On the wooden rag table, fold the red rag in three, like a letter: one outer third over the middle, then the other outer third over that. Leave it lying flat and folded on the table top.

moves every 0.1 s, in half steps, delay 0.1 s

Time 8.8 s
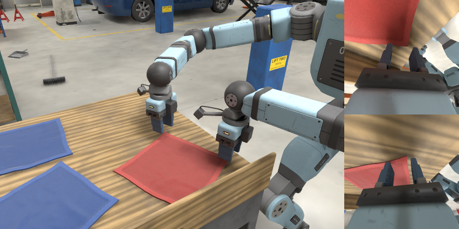C531 R493625435504600497559500581042e524579531 L540625400496600503559500580042e614574330

R500502500 L500502500
R500512500 L500514502
R498524500 L501526504
R499528502 L499528504
R499526502 L499524502
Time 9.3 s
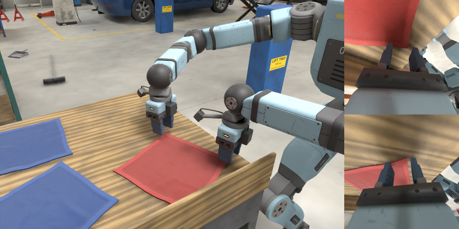C531 R493628435504600497559500581042e524580531 L540629401496600503559500580042e614576331

R500518500 L500518502
R500512498500502500490 L502512501500500500490
L500506498
R498504499500500500480 L497504497500500500480
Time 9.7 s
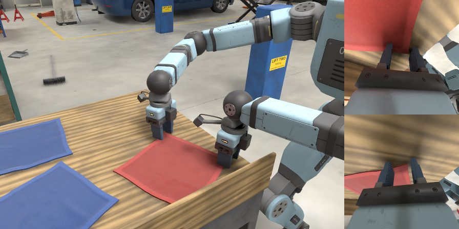C531 R493632435504600497560500580041e524581531 L540632401496600503559500581042e614577331

R495504495 L496504493
R494502491502500500490 L494502491500500500490
R493502489 L491504490
R493502489500500500494 L493504489500500500494
